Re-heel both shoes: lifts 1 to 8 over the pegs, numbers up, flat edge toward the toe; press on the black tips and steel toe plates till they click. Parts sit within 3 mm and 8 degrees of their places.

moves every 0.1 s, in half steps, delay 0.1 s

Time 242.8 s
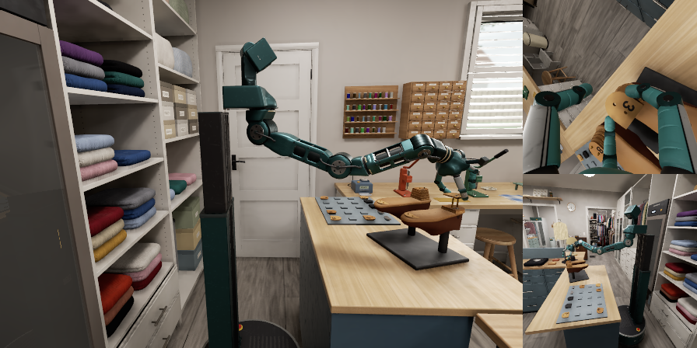C512 R675564478550586511414551493061t500461653i530518651m463521653e574542498

R499508504
R500512502
R500512500
hold
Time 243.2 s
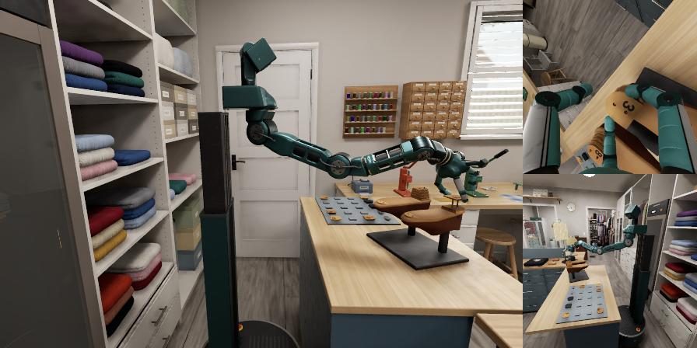C512 R675565478550586510414551493061t500461653i530518651m463521653e574542498

R500502500
hold
hold
R500500500
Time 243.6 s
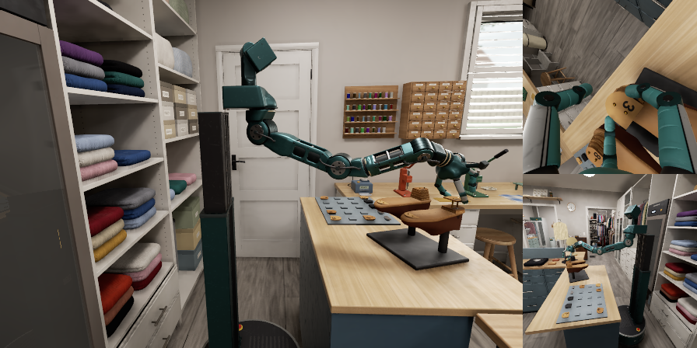C512 R676566478550586510414551493061t500461653i530518651m463521653e574543498

R500502500
R500512500
R500522500
R500528500
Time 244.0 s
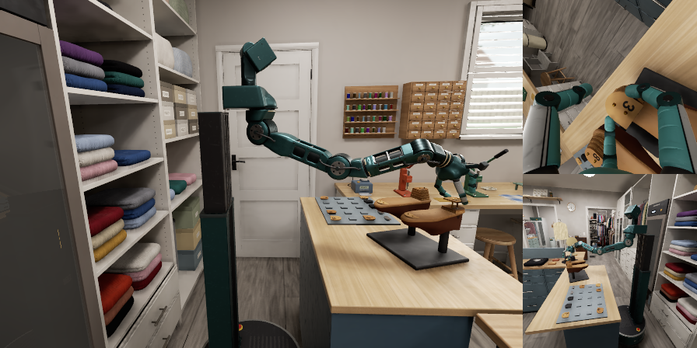C512 R676568478550586510414551493061t500461653i530518651m463521653e574543498

R500528500
R500522500
R500514500
R500508500
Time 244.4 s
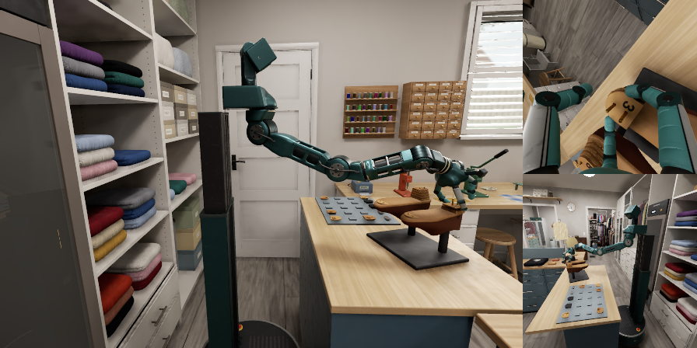C512 R676573478550586510414551493061t500461653i530517651m463521653e573545499

hold
hold
R500502500t500494500i509505500m498501500
Ri512507500m496502500
Ri513507500m495503500
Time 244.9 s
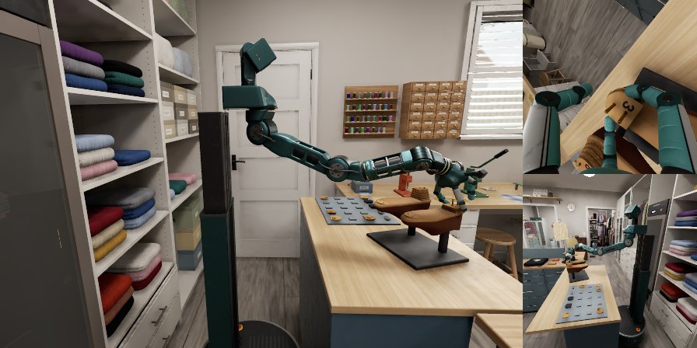C512 R676573478550586510414551493062t500460653i531518651m463521653e573545499

Rm495503500
Ri501500500m499501500
Ri497498501
Rm502499499
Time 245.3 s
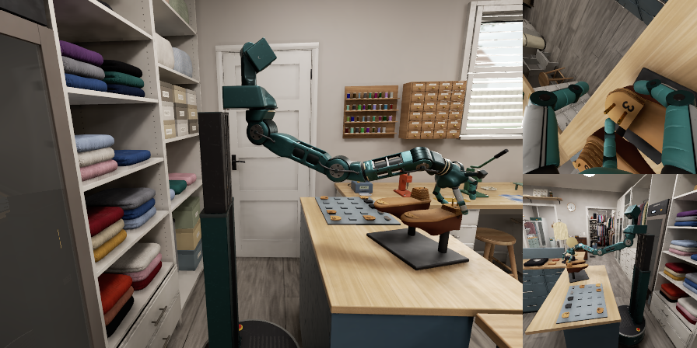C512 R676574478550586510414550493078t500456653i543525651m458524653e573545499

hold
Ri498499501
hold
hold
R500466502
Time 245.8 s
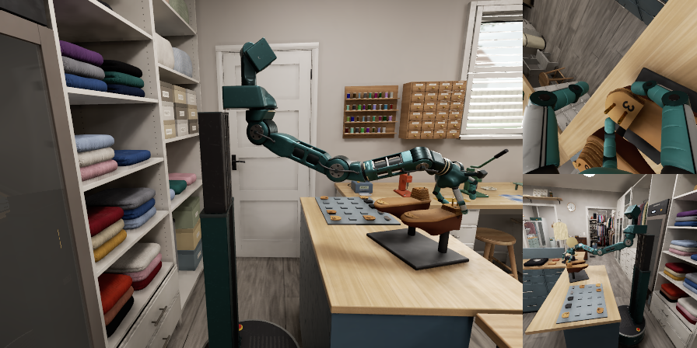C512 R676574478550586510414551493073t500455653i539522652m460523653e573545499

R496436507498498500500
R481430536491494504500
R462450569484492508500
R453472591474490512500
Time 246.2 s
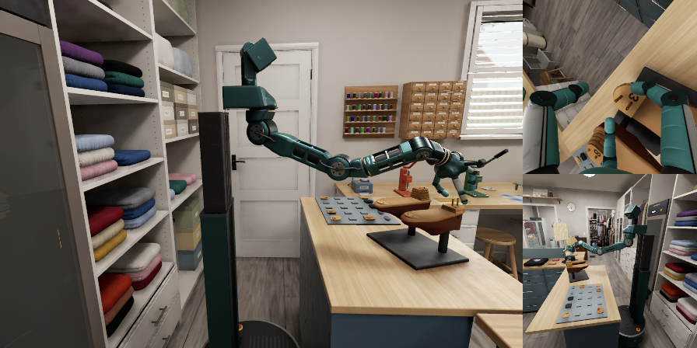C512 R674564481549587509414550490073t500455653i538522652m460523653e574545500

R451490599469486515500
R452500595467484517500
R453506587467484518500
R457516582467484518500
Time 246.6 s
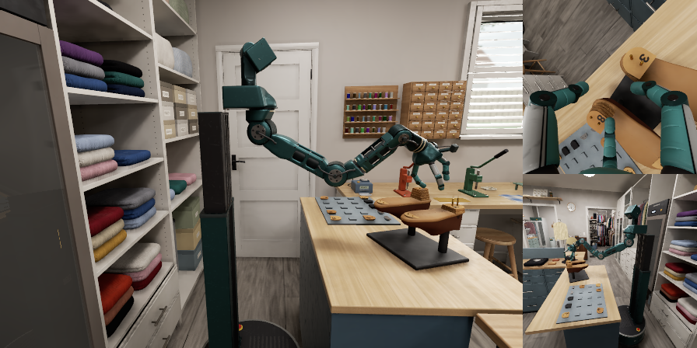C512 R664560499541591494411538473073t500455653i538522652m460523653e573554512

R460526579467484518500
R460532577467484517500
R460540577469484517500
R460552577469484517500
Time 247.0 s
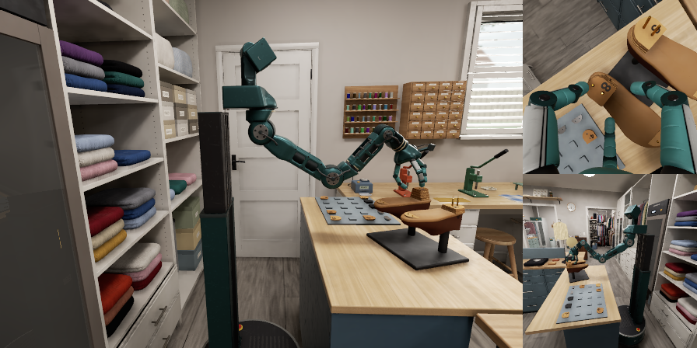C512 R655565515532592476412519456073t500455653i538522652m460523653e572560526

R460564577467484517500
R460572579467484517500
R458576578467484517500
R458578578469486515500
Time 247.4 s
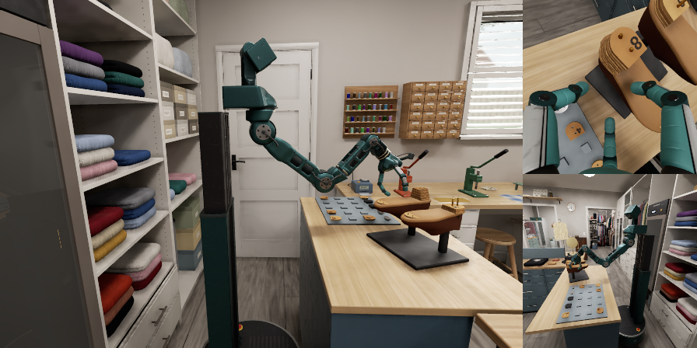C512 R647575529525588460416500446073t500455653i538522652m460523653e566568540

R460580577474488514500
R461580575476488513500
R461578573479490511500
R463570565484492508500
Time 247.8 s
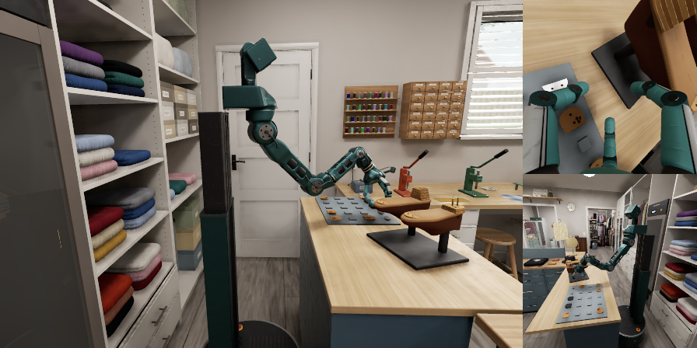C512 R637594547521579443424476439073t500455653i538522652m460523653e557575551

R470558554488494505500
R484532531493496502500
R493512511
hold
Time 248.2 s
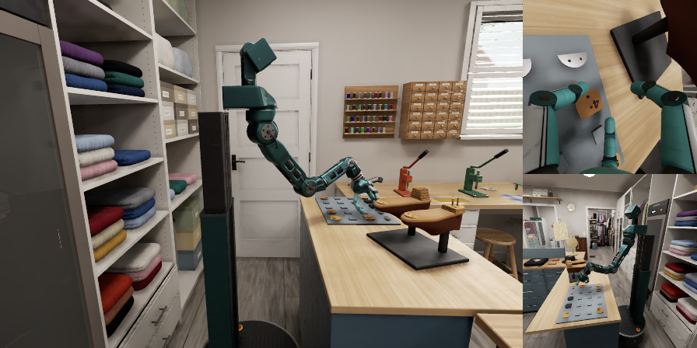C512 R631606558520574436428467439073t500455653i538522652m460523653e551578556

hold
R502524499
R504548501
R502548500
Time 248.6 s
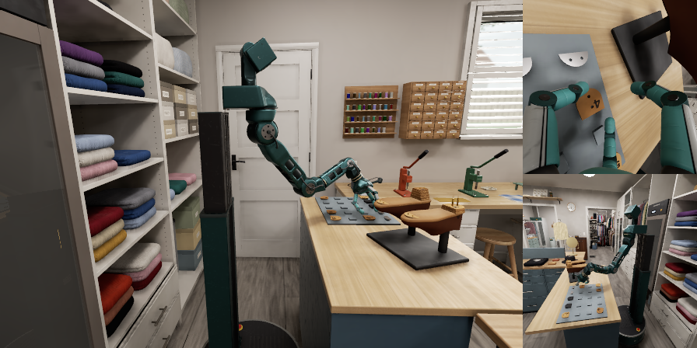C512 R631607558520574436428467439073t500455653i538522652m460523653e550578556

R502530500
R500514500
hold
hold
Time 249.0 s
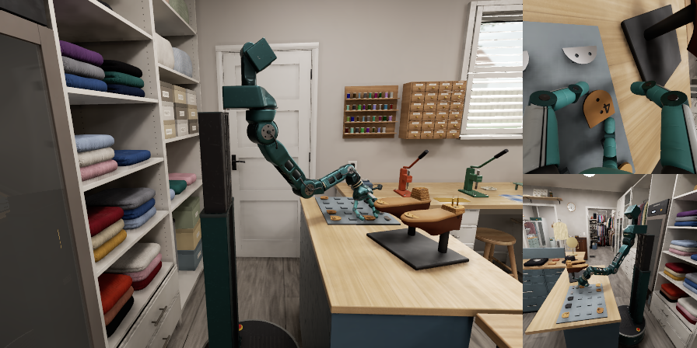C512 R632615558520574436428467439073t500455653i538522652m460523653e549579556

Rt500500499
Rt500509499m508496500
Rt500512499m511494500
Rt500508500m512493499
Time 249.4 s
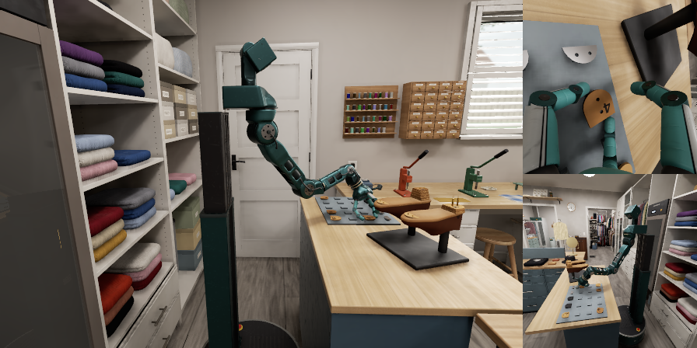C512 R632615558520574436428467439068t500459652i538522652m463521653e549579556

hold
Rt500502500
Rt500504500
Rt500505499
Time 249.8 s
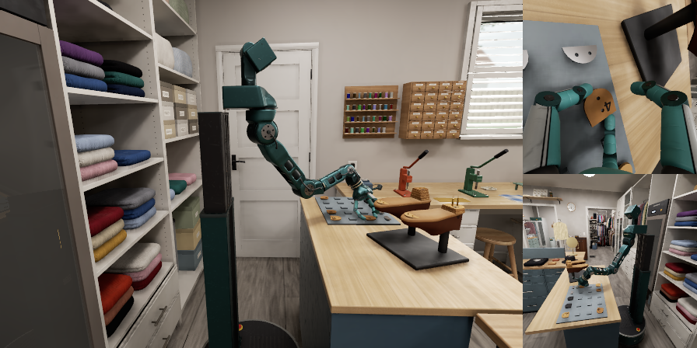C512 R632615558520574436428467439063t500461653i538522652m467519653e549579556

Rt500507499
Rt500508498
Rt500509497
hold
hold
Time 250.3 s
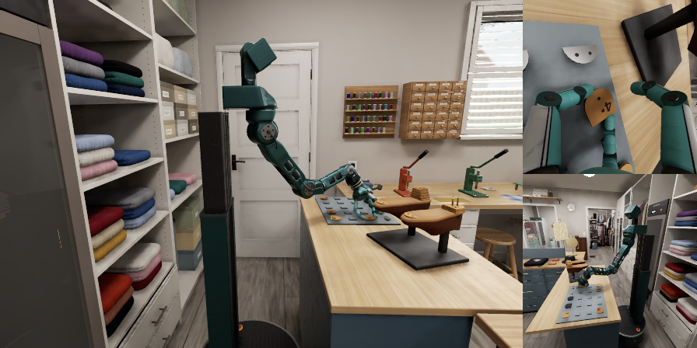C512 R632615558520574436428467439063t500463653i538522652m467519653e549579556

R501470494
R505440487
R512422468500498500500
R517420449
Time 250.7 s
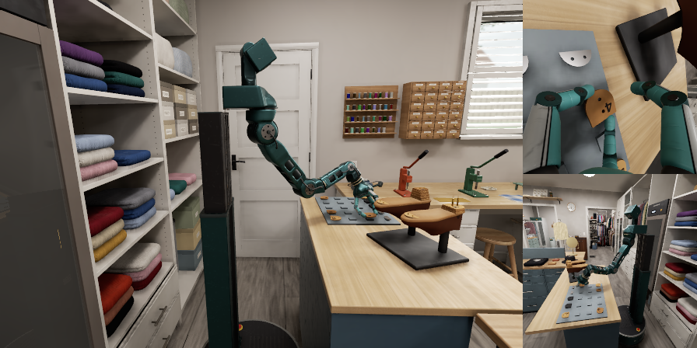C512 R632609557520574436428467439063t500465652i538522652m466520653e550578556

R520418437500496500500
R520418435500496500500
R522418435500494502500
R522418437500494502500
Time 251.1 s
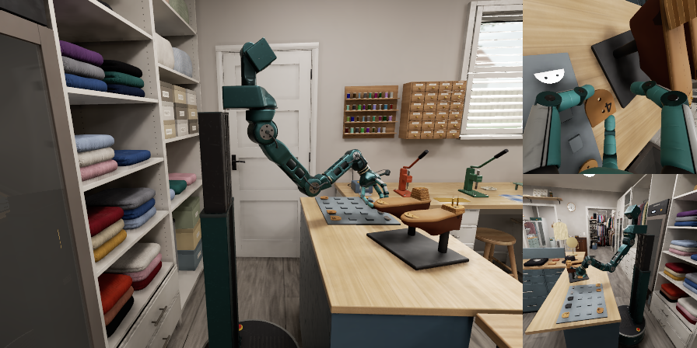C512 R635594547522574437430467437063t500465652i538522652m466520653e556575551

R520420437500494500500
R521420433500496500500
R525430426498494500500
R526438420498492500500
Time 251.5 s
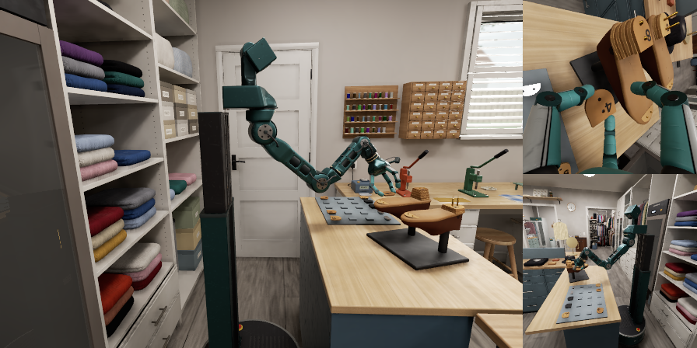C512 R640575532524575438433467434063t500465652i538522652m466520653e565568545

R528448414500490500500
R529456410500490500500
R531470407500490500500
R532482403500490500500
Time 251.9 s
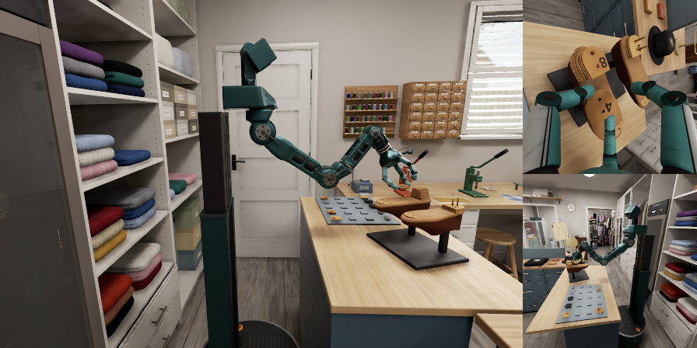C512 R646563514529574439438467429063t500465652i538522652m466520653e572561535

R533492401500490500500
R531498399500490500500
R531500401500492500500
R532498403500492498500
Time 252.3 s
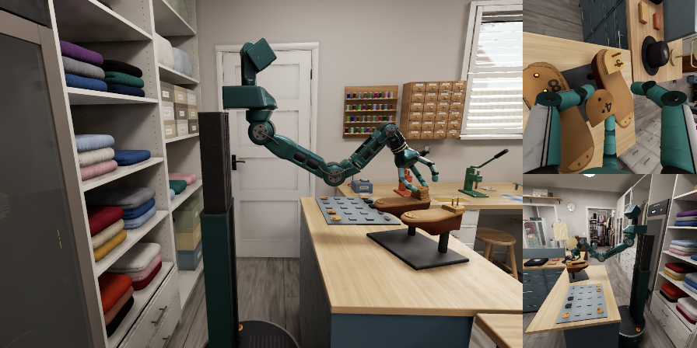C512 R653561493533574442443466425063t500465652i538522652m466520653e575555521

R530498415500492498500
R522500429
R512500460
hold
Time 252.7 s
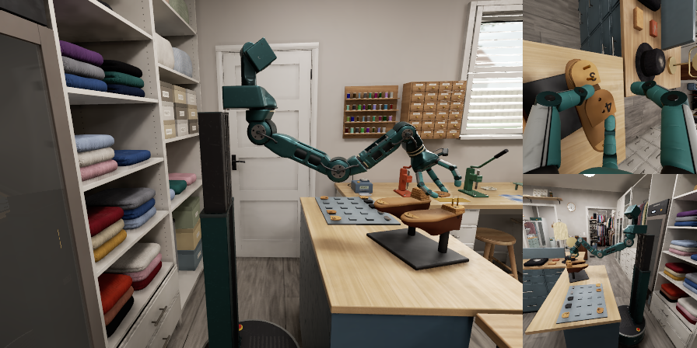C512 R659561475535575444446467422063t500465652i538522652m466520653e576548510

R500500500
R500500502
R503500503
R525504508500500502500
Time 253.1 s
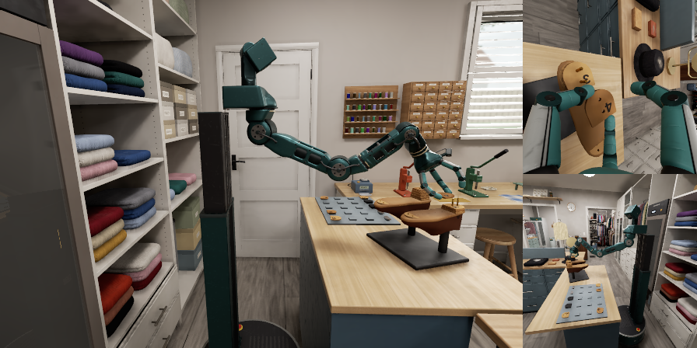C512 R660561473536574443446467422063t500465652i538522652m466520653e576547509

R549506516497502503500
R563504522497504503500
R560506523497504503500
R538506514
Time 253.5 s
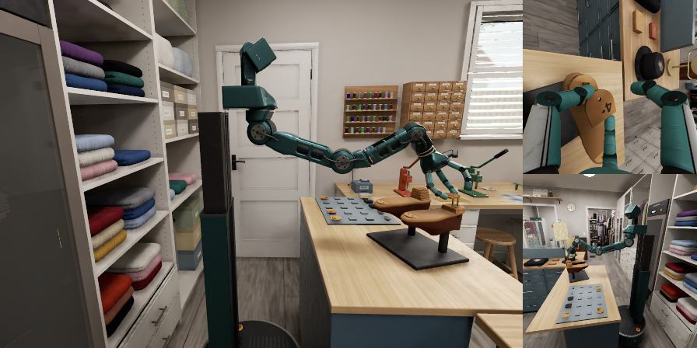C512 R668562475533574442446465424063t500465652i538522652m466520653e580538511

R513508505
R500508498
R499508498
R500510500
